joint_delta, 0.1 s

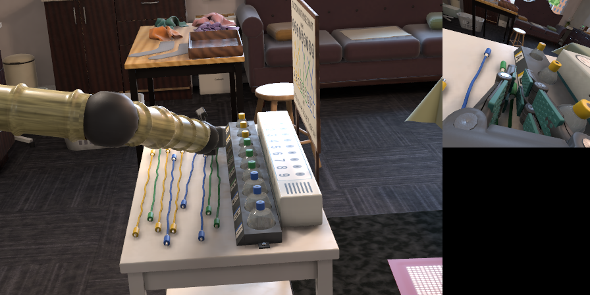R joints 83 31 71 83 27 -7 56, 927 66 840, 46 82 -32, 88 -48 3, 13. Torso joints 621. Base. Camera 302 -1841 1515, 30 90 -33, 94 -33 -6

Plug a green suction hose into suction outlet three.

R581479413494489455522487 B500500500
